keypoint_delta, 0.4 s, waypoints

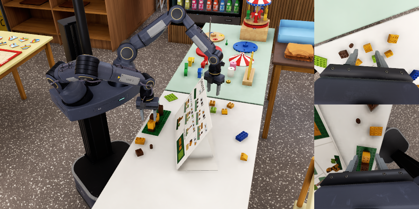R -90 1007 1288, 0 100 0, -99 0 12, 52. L 282 1031 1552, 0 100 0, 73 0 -68, 52. Base. Camera 1118, -3 58 81, 100 5 0

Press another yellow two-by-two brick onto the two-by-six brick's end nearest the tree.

R475529426500501518501501479 L521508491 B500500500
